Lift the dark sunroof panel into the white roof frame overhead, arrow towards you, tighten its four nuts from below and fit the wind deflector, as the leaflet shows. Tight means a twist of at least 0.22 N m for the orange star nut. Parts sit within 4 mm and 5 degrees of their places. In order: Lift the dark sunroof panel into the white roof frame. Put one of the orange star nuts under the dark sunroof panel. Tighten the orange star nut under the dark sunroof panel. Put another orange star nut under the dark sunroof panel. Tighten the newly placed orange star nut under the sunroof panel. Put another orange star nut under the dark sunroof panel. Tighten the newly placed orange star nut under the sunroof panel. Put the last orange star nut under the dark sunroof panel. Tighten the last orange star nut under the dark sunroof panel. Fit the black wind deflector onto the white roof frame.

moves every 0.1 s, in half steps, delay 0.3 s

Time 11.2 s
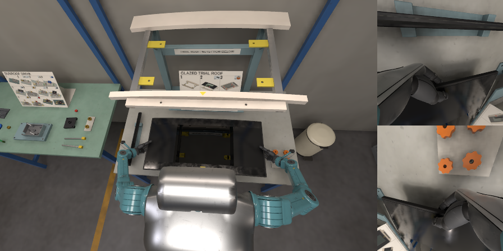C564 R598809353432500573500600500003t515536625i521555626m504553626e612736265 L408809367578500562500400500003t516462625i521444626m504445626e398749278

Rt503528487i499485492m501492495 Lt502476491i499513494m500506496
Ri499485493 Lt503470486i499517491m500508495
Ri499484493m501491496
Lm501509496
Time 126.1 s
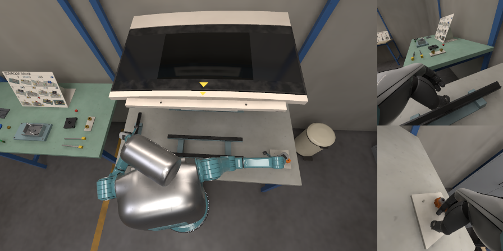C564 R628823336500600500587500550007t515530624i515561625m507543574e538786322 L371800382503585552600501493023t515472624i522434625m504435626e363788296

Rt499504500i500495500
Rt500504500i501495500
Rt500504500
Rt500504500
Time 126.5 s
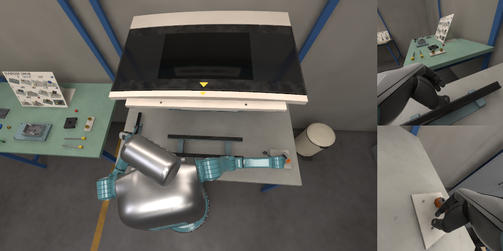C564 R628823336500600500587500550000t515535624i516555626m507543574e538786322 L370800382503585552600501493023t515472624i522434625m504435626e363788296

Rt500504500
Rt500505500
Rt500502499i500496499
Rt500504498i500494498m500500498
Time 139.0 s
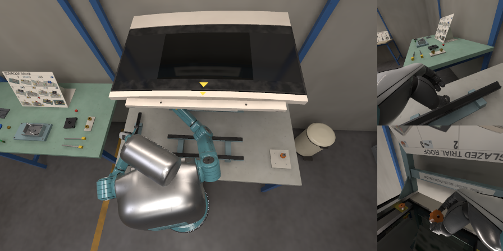C564 R488708429554417487525501597017t514524624i515568625m507545562e500762361 L370800382503585552600501493023t515472624i522434625m504435626e363788296

R420448526489508462500
R426446527489508465500
R428444528489510465500
R436444529490510467500e479448515
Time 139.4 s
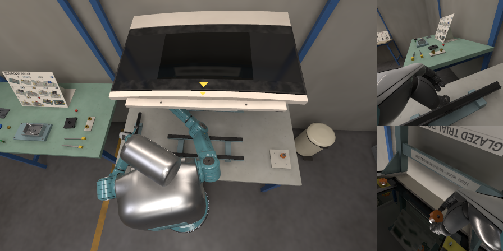C564 R470697434528404492530501595017t514524624i515568625m507545562e493753365 L370800382503585552600501493023t515472624i522434625m504435626e363788296

R449446523491508473500e490444518
R463448517493506481500e496448516
R478454510496504489500e498460508
R490462506
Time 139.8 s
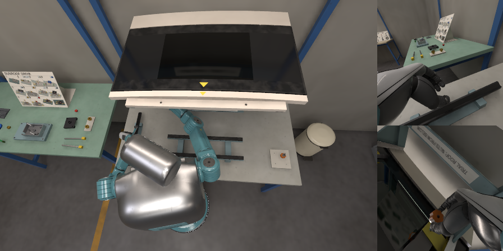C564 R456685440506400498536500593017t514524624i515568625m507545562e488742368 L370801382503585552600501493023t515472624i522434625m504435626e363788296

R497474502499500498500
R500484500499500498500
hold
hold
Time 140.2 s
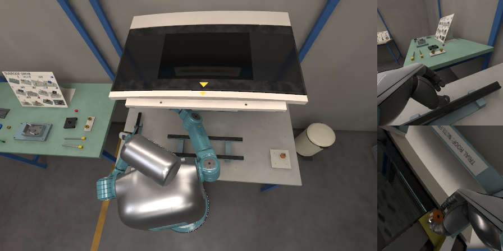C564 R452677442500400499538500593017t514524624i515568625m507545562e487736370 L370800382503585552600501493023t515472624i522434625m504435626e363788296

R500500500
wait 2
R501498502
R500496504
R500496504e502488503
R500496504e505486504
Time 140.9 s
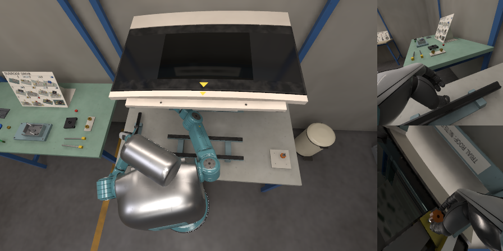C564 R453676442500400500538500592017t514524624i515568625m507545562e488736370 L370800382503585552600501493023t515472624i522434625m504435626e363788296

Re503492501
hold
R500500500
hold
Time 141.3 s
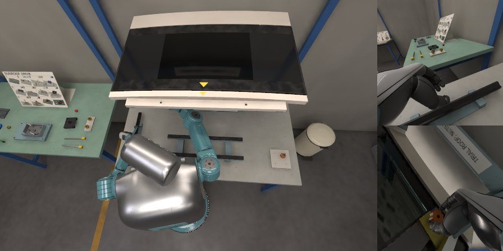C564 R453675443500400500538500592017t514524624i515568625m507545562e488733371 L370800382503585552600501493023t515472624i522434625m504435626e363788296

hold
hold
R500496500
R500494500
R501492502
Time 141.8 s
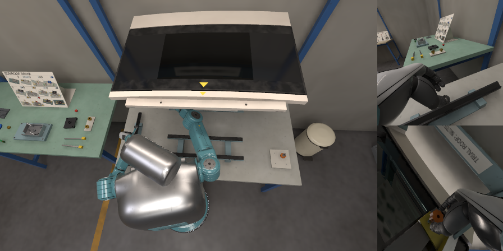C564 R453675443500400500538500592017t514524624i515568625m507545562e488733370 L370800382503585552600501493023t515472624i522434625m504435626e363788296

R500490500
R500490500
R500488500
R500490500
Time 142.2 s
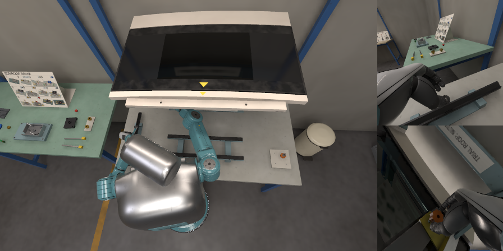C564 R453673443500400500538500592017t514524624i515568625m507545562e488732370 L370800382503585552600501493023t515472624i522434625m504435626e363788296

R500490500
R500492500
R501494502500492500500
R500500500500500500500
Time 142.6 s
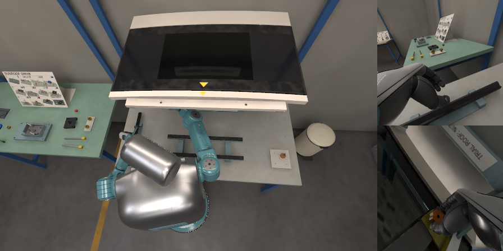C564 R453671443500400500538500592017t515524624i515568625m507545562e487731371 L370800382503585552600501493023t515472624i522434625m504435626e363788296

hold
hold
hold
hold
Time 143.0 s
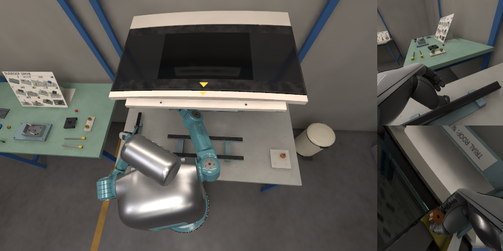C564 R453671443500400500538500592017t514524624i515568625m507545562e487732371 L371800382503585552600501493023t515472624i522434625m504435626e363788296

hold
R500500500500484500500
R500500500500468500500
R500500500500462500500
R498500501500462500500
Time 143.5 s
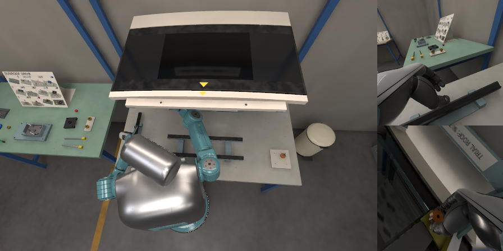C564 R453671443500400500534500594017t514524624i515568625m507545562e489732371 L370800382503585552600501493023t515472624i522434625m504435626e363788296

R498500501499462498500
R500500500499462498500
R500500500500462500500t503510498i501492498
R498500501502464499500
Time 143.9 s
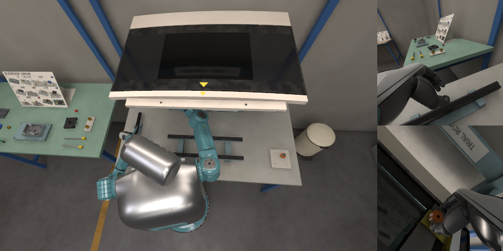C564 R453671443500400500507500600017t514524624i515568625m507545562e498736372 L371800382503585552600501493023t515472624i522434625m504435626e363788296

R498500501502478499500
hold
hold
Rt501508498i500494499
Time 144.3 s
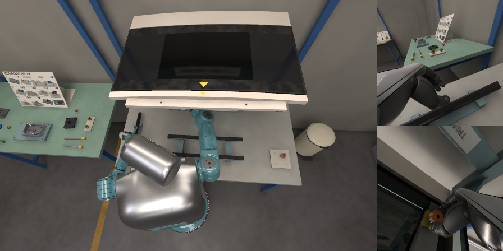C564 R453671443500400500484500599017t515524624i515568625m507545562e505736373 L371800382503585552600501493023t515472624i522434625m504435626e363788296

Rt500503500i500498500
Rt500499500i500501500
Rt500499500i500501500
Rt500498500i500502500
Rt500498500i500503500
Rt500497500i500503500
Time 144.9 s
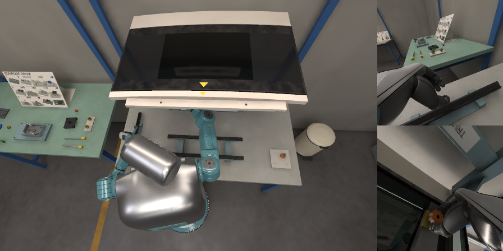C564 R453672443500400500484500599020t515522625i515569626m507545562e505736373 L370800382503585552600501493023t515472624i522434625m504435626e363788296

Rt500498500i500503500m500500502
Rt500499500m500499506
Rm500499508
R501500497500496500500t500501500m500499507
R504500484500484500500m500500506
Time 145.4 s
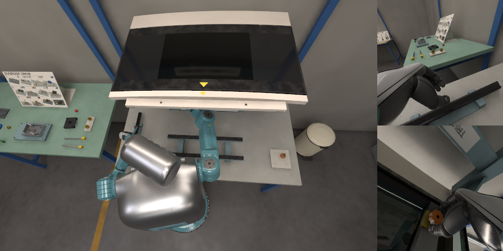C564 R453671443500400500484500599024t515519625i515573626m507545564e505736373 L370800382503585552600501493023t515472624i522434625m504435626e363788296

R504500467500474500500
R486500460500480500500
R462498467500490500500
R456496512i500490499
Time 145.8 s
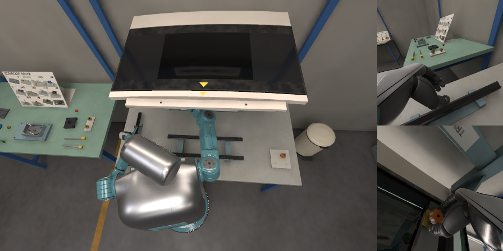C564 R453672441500400500477500597024t515520625i515575626m507543573e510738372 L370801382503585552600501493023t515472624i522434625m504435626e363788296

R472498563502498499500i500493499
R510502564i500499500
R542500536
R559498526
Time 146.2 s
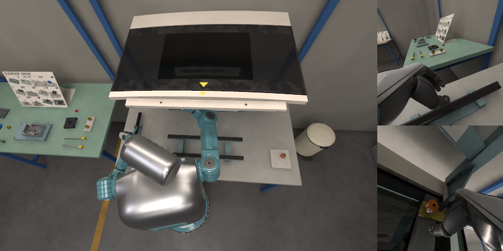C564 R447671440500400500470500595023t515520625i515573625m507544574e503735373 L370800381503585552600501493023t515472624i522434625m504435626e363788296

R565500527t507502500
R558502492t513508500
R536504446t512513500e571532491
R491500438t503505500
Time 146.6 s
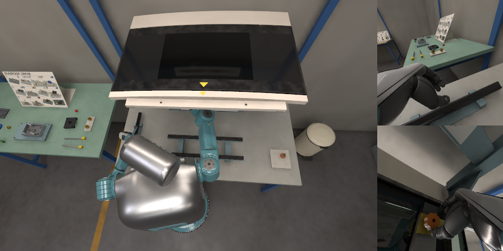C564 R453671447499400499469499595033t505510624i515573625m507544574e508733373 L370800381503585552600501493023t515472624i522434625m504435626e363788296

R458496460500500500500t499500500
R440500473t497499500
R429498470
R442496508t499499500i499489499
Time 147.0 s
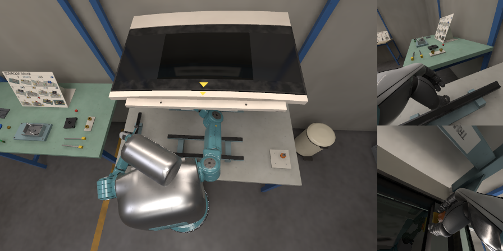C564 R458671440500400500470500595023t518522624i516575626m507544574e515738372 L371800382503585552600501493023t515472624i522434625m504435626e363788296

R473498560i500493499
R511502566i500499500
R541502538
R559500526i500501500
